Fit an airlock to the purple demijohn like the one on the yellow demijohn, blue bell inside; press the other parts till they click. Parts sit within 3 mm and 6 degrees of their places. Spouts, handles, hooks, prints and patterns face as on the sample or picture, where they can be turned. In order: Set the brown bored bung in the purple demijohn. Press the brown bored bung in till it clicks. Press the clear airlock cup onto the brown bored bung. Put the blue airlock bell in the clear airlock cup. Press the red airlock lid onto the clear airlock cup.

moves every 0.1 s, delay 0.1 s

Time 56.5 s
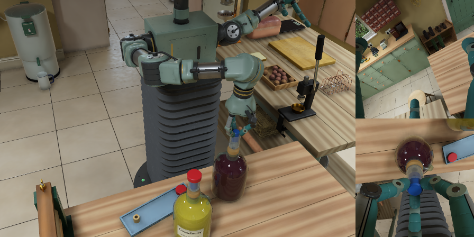C539 R550681462498600500404499528018t500483646i515509646m485509646e485635483 L613609545535523409406504465142t500582647i571459647m429459647e630628647

R498496501t500498500i501501500m498501500
R498493501t500497500i502502500m498501500
R499492501t500496500i503502500m497502500
R499490501t500491500i508505500m492505500
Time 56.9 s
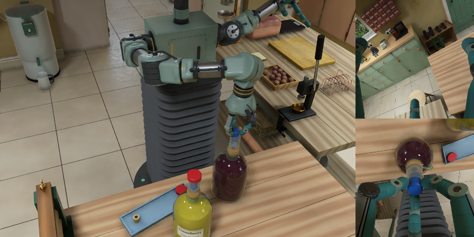C539 R550680462499600500404499528024t500480646i517510646m482510646e485634483 L613609545535523409406504465142t500582647i571459647m429459647e630628647

R499491501t500491500i508504500
Rm494503500
R498496501
Rt500499500
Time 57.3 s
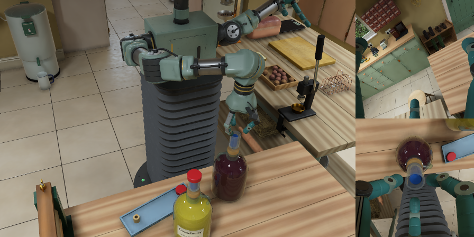C539 R550677462498600500404499528042t500471646i525515646m475514647e485632484 L613609545535523409406504465142t500582647i571459647m429459647e630628647

Ri501500500
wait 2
R490499504500500499500
R481500507
R474503509
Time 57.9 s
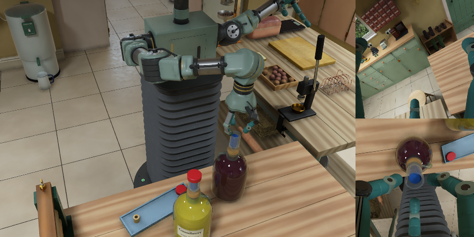C539 R549677463499600500404499528043t500470646i526515647m474515647e485632484 L613609545535523409406504465142t500582647i571459647m429459647e630628647

R472507509500500499500
R479511507
R487514504
R494513502
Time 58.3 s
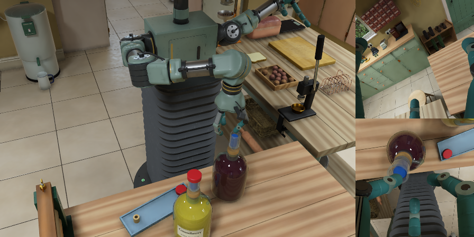C539 R542680465500600500404500528043t500470646i526515647m474515647e475634480 L613609545535523409406504465142t500582647i571459647m429459647e630628647

R498510501
R499506501
R499503501
hold
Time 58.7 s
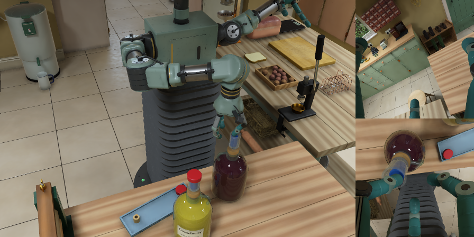C539 R542683465500600500404500528043t500471646i526515647m474515647e474637479 L613609545535523409406504465142t500582647i571459647m429459647e631628647

R499501500t500499501
hold
R500500500
R500499500t500498501
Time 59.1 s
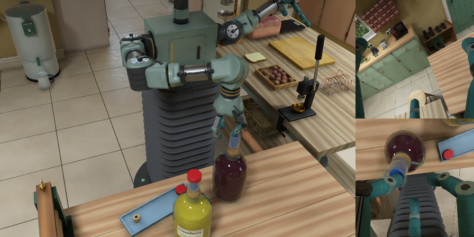C539 R542683465500600500404500528043t500471646i526515647m474515647e474637479 L613609545535523409406504465142t500582647i571459647m429459647e630628647

R499497500
R499491500t500497501
R498484501
R498475501t500499500e505487505
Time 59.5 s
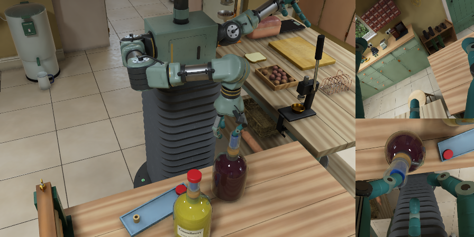C539 R542682464500600500404500528044t500469647i526515647m474515647e474636479 L613609545535523409406504465142t500582647i571459647m429459647e630628647

R498471502t500501499
R499476502
hold
hold
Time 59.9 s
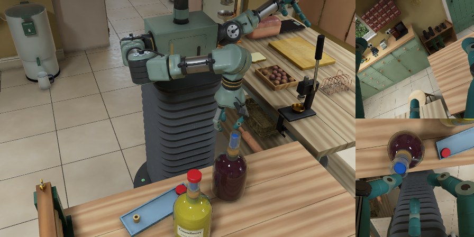C539 R542674465500600500404500528044t500470646i526515647m474515647e475632481 L613609545535523409406504465142t500582647i571459647m429459647e630628647

R498497500
hold
hold
R496491501499500499500t500495500i504503500m496503500
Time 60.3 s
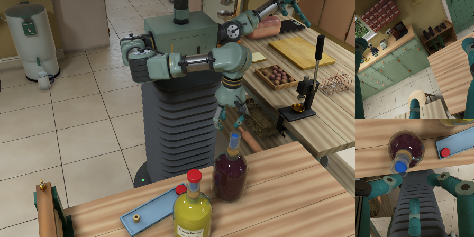C539 R542674465500600500404500528044t500470646i526515647m474515647e475631481 L613609545535523409406504465142t500582647i571459647m429459647e630628647

R492485500498500498500t500494500i505503500m495503500
R477491498494502496500
R462504496491505494500
R451524494489510492500m499501500
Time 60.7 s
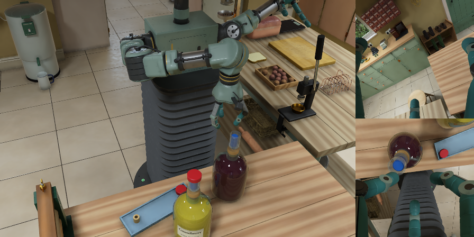C539 R539671464502600496404503529054t500464646i530517647m470517647e473629481 L614609545535523409406504465142t500582647i571459647m429459647e630628647

R448539494489514490500
R450550494491518490500
R455556495493520491500e443556493
R460560496497521493500e452556497
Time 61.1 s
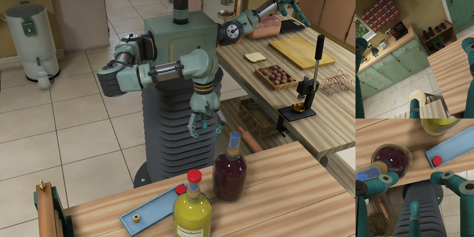C539 R524683461510598484411516542055t500464646i531518647m469518647e452640476 L613609545535523409406504465142t500582647i571459647m429459647e630628647

R464562496500522494500e461557500
R468564496503522496500
R471566496505522497500
R476568497508522500500
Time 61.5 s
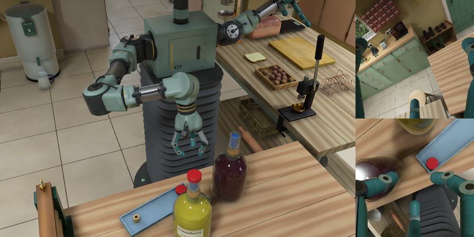C539 R513703460512597481424522561055t500464646i531518647m469518647e438658476 L613609545535523409406504465142t500582647i571459647m429459647e631629647

R480569497511522503500
R485568497513521505500
R489565498513519506500
R493554499511515506500
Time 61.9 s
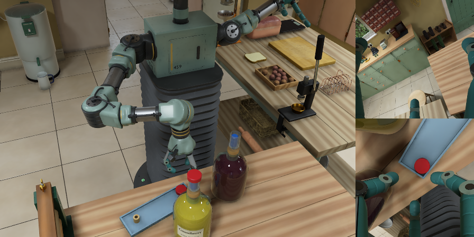C539 R507725458506599490440511579055t500464646i531518647m469518647e434672477 L613609545535523409406504465142t500582647i571459647m429459647e631629647

R495541500509510505500
R497524500
R498511501503502502500
R499503501
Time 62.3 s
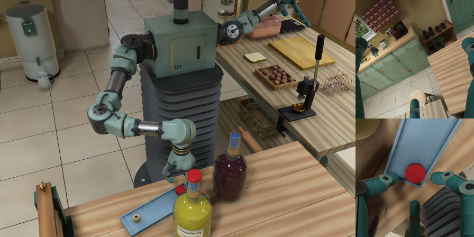C539 R505738458500600500449500586055t500464646i531518647m469518647e437679478 L613609545535523409406504465142t500582647i571459647m429459647e631628647

hold
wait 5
R500499500
hold
hold
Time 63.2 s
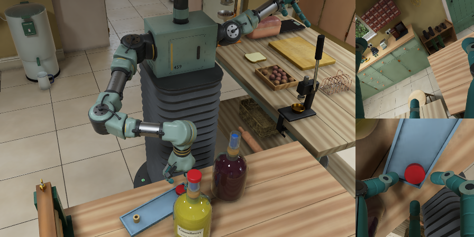C539 R505738458500600500449500586055t500464646i531518647m469518647e438680478 L613609545535523409406504465142t500582647i571459647m429459647e631628647

hold
hold
R498506501t500501500i497498499m503498499
R498515502t500505499i493496498m507496498
R498525502t500501500i498499500m502499500
